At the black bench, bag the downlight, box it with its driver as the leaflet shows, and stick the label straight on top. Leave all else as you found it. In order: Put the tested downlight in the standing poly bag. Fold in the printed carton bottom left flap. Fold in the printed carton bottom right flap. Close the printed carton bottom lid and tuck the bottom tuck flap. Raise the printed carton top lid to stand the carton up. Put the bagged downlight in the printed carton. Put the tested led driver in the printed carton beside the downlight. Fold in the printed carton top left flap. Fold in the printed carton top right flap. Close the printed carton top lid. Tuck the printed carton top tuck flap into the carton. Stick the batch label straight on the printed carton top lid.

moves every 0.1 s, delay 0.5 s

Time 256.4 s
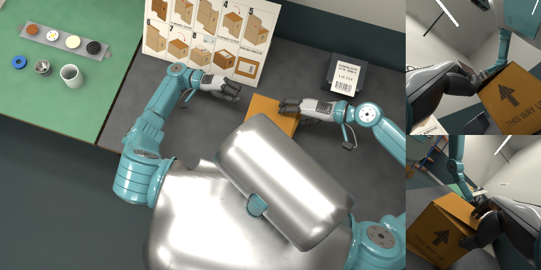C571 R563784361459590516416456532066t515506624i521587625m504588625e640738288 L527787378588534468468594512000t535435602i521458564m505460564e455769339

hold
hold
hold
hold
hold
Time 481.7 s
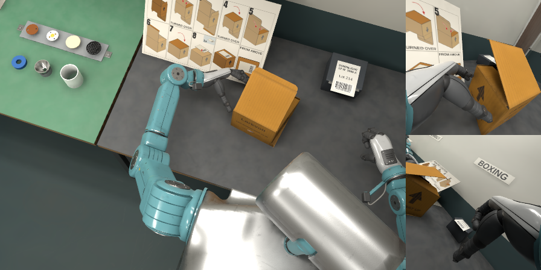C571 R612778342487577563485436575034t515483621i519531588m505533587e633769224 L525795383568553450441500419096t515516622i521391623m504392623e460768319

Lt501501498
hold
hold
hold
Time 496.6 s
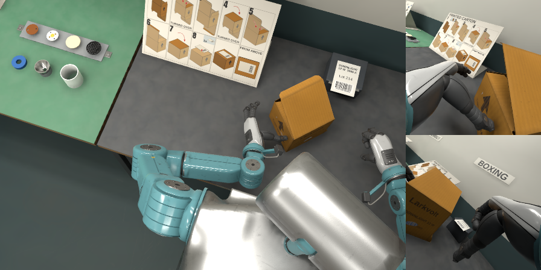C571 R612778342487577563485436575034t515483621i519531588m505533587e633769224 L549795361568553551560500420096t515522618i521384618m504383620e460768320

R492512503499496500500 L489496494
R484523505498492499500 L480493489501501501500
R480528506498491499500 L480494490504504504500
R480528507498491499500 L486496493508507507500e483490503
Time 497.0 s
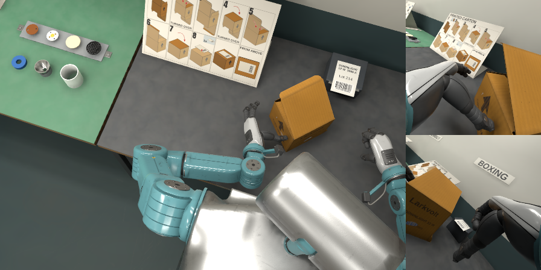C571 R612778342487577563485436575034t515483621i519531588m505533587e633769224 L549795361568553551560500420096t515522618i521384618m504383620e460768320

R480528507498491499500 L491498495510509509500
R481528507497490499500 L494498496511510511500
R481527507497491500500 L495499496511511511500
R483525507498492500500 L494499496511511511500
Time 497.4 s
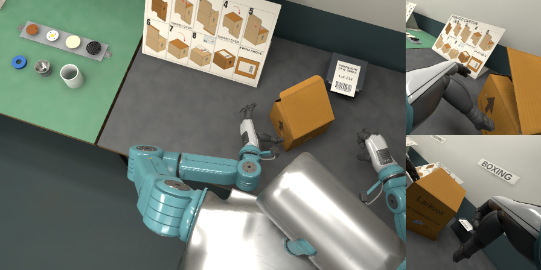C571 R607785344483578561479437575034t515483621i519531588m505533587e636767228 L544794359568553550559502419096t515522618i521384618m504383620e454766319

R485518510499494500500 L494499496511511511500
R489509513 L494498496511511510500
R492503515499496500500 L495499496511510510500
R494500516500493500500 L495499496510509509500
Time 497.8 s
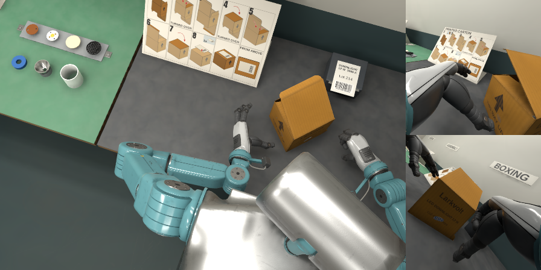C571 R598797347476580555468440573034t515483621i519531588m505533587e642765237 L540793356567556550546522414096t515522618i521384618m504383620e448762321

R496499516500492500500 L496499497508508508500
R498500513500492500500 L497499498506506506500
R503501510499493500500 L497500498505505505500
R507501510499494499500 L497500498505505505500
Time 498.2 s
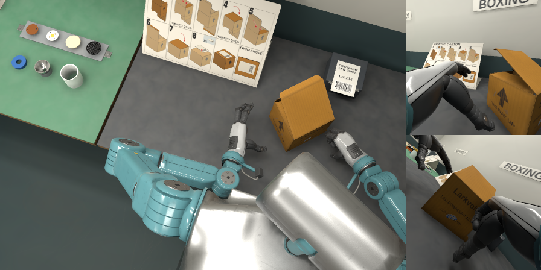C571 R592803351472581552463441572034t515483621i519531588m505533587e644763247 L537792355566558548527541413096t515522618i521384618m504383620e443758322

R503501511499493500500 L497499498506506505500e496493504
R499501515500489500500 L497499497508508507500
R497501520500486500500 L495499497510509510500
R496500522499485499500 L494499496511510511500
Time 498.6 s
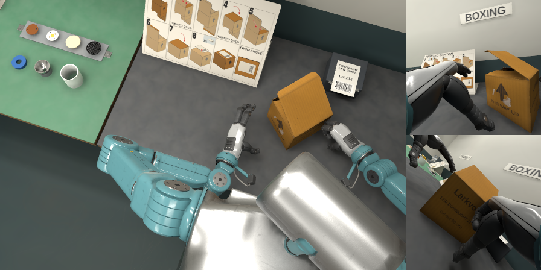C571 R591803357467580550455440567034t515483621i519531588m505533587e654745267 L536792353564560548513553416096t515522618i521384618m504383620e440755323

R494500522499484499500 L494499495511511511500
R493500522499484500500 L494499495511511511500
R492500521499486500500m500500499e467505528 L494499496511511511500
R493500518500488500500e469511519 L495499496511511511500
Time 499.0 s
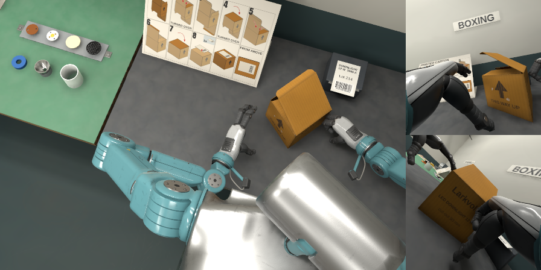C571 R592803363461580545447440560034t515483621i519531588m505533587e652734283 L534792352563561548499563422096t515522618i521384618m504383620e437752324

R494501513500490500500e471513515 L495499496511510510500
R495501510500493500500e476512511 L495500496509509509500
R496500508500495499500m500500501e482510507 L496499498508507507500
R497500505e489507503 L497499498506506505500
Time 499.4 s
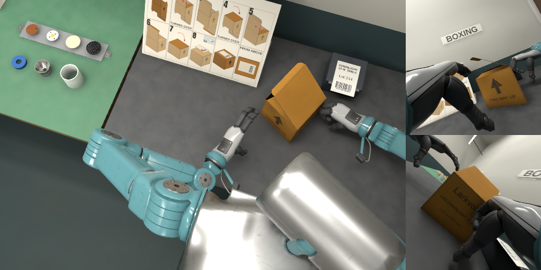C571 R589803372452581534434441547034t515483621i519531588m505533587e639731298 L532791350560563549477572435096t515522618i521384618m504383620e432746324

R499500502500499500500 L498499499504504504500
L499500499
L500500499501501501500
hold
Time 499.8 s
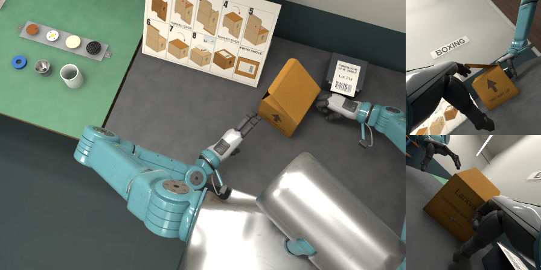C571 R587803377448581528429441537034t515483621i519531588m505533586e629736303 L529791349558564550458576451096t515522618i521384618m504383620e429742324

hold
hold
Lt499501499i501502501m500502501
Lt495496502i501507503m500508502
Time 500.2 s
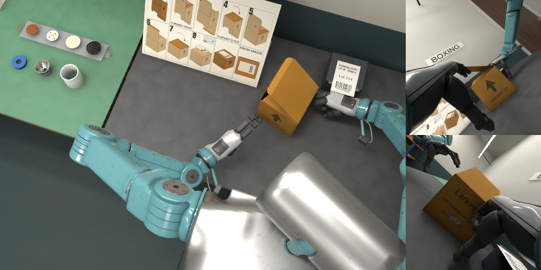C571 R586803378447581526428441536034t515483621i519531588m505533587e627737303 L529791348557564551452577457096t515522618i521384618m504383620e428740324

Lt497490504i502508503m500509502
Lt500489505i503508503m499509502
Lt500491504i504509503m498508502
Lt499494502i504509502m499509501
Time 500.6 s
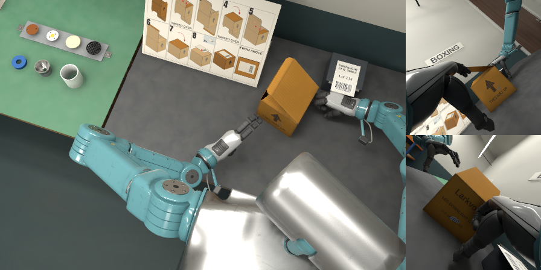C571 R586803378447581526428441536034t515483621i519531588m505533587e627737303 L529791348557564551452577458096t515522618i521384618m504383620e428740324

Lt499496501i503509502m500509501
Lt500496502i501509502m501509501
Lt500496501i500509501m501508500
Lt500498501i499509501m501508500
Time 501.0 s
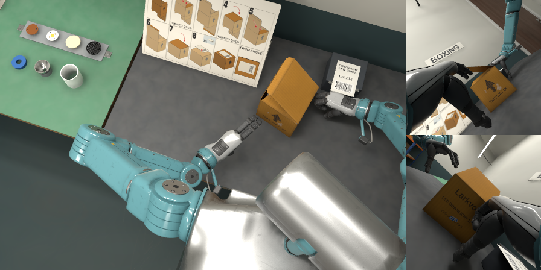C571 R586803378447581527428441536034t515483621i519531588m505533587e627737303 L529791348557564551452577458096t512514621i523393622m503393622e428740324

Li499509501m500508500
Lt500501500i499508500m500508499
Li499508500m500508499
Li499508500m500508499
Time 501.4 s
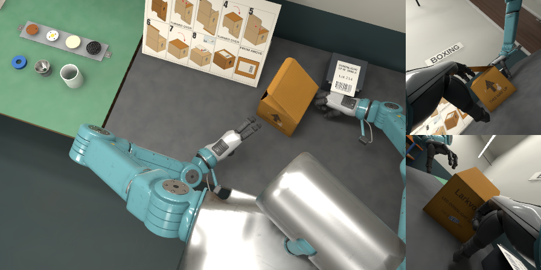C571 R586803378447581527428441536034t515483621i519531588m505533587e627737303 L529791348557564551452577458089t511508624i527404624m503404623e428740324

Li499508499m500508498
Li499508499m500508498
Li499508499m500508498
Li499508499m501508498
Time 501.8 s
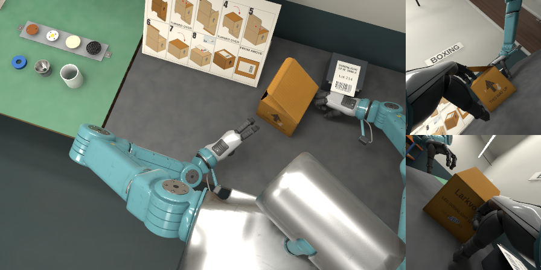C571 R586803378447581527428441536034t515483621i519531588m505533587e627737303 L529791348557564551452577458078t511507624i526415625m503414623e428740324

Li499508498m501508497
Li499508498m500507497
Li499508498m500507497
Li499508498m500507497
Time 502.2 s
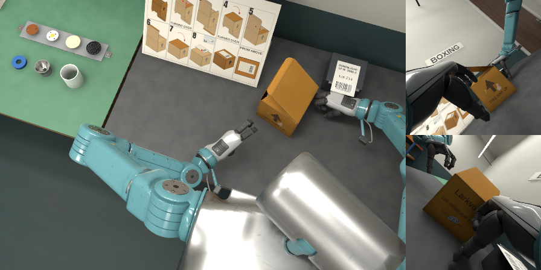C571 R586803378447581527428441536034t515483621i519531588m505533587e627737303 L529791348557564551452577458068t511507624i524425624m504423621e428740324

Li499508497m500507496
Li499508497m500507496
Li499507497m500506496
Li499507497m501506496
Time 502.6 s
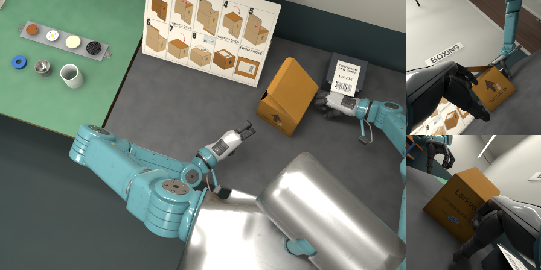C571 R586803378447581527428441536034t515483621i519531588m505533587e627737303 L529791348557564551452577458059t511507624i523434622m504433617e428740324

Li499507496m501506496
Li499507496m500506496
Li499507496m500506495
Li500507496m500505495
